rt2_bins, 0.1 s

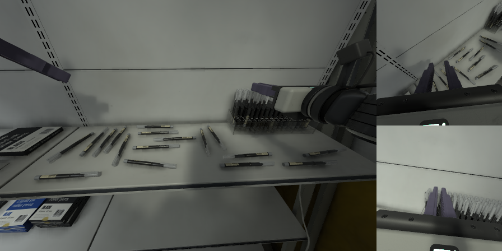R 600 -104 1266, 91 41 -8, 41 -91 -4, 10. L 405 405 1314, 70 -23 -67, -31 -95 0, 30. Base. Head 13 31. Camera 158 20 1366, 84 20 -51, 23 -97 0

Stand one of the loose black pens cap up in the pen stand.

0 128 128 128 128 128 128 206 128 128 128 128 128 128 196 128 128 128 128 128
